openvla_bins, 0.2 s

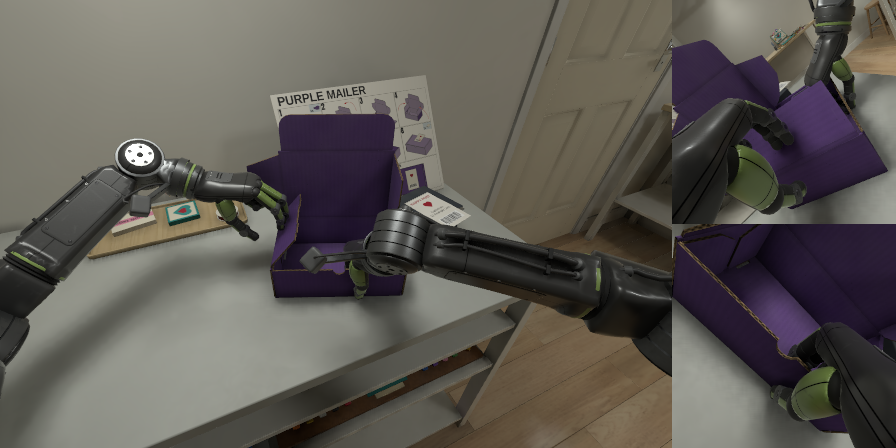R 39 119 572, 1 80 60, -21 -58 79, 0, tips 15 39 124, 21 52 124, 4 50 124, -12 47 122, -27 50 109. L -127 7 582, 44 69 57, -89 41 19, 42, tips 15 -17 124, 24 -73 125, 7 -76 125, -10 -40 67, -22 -39 60. Base. Head 13 37. Camera 458, 0 -79 -61

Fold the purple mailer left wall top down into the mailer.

128 128 128 128 128 128 1 128 128 128 128 128 128 128 128 128 128 128 128 128 128 128 139 133 132 129 126 134 119 128 128 128 128 128 128 128 128 128 128 128 128 128 128 128 128 128 128 128 128
